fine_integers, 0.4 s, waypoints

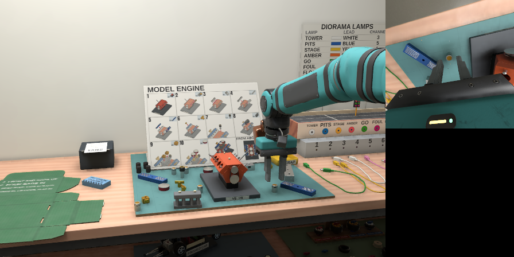R 636 209 58, 0 0 -100, -34 94 0, 32. Camera -433 289 473, 96 15 -24, 15 -99 -1
63583,20889,5777,5352,-30945,41,3221

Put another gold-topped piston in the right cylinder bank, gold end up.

63535,20780,3533,5346,-30934,40,3221
